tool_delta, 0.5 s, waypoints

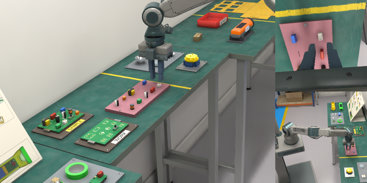R 22 639 1482, 0 100 1, 86 1 -51, 22. Camera 700, -3 42 91, 100 7 0

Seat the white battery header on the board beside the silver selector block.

R513499513500500500500
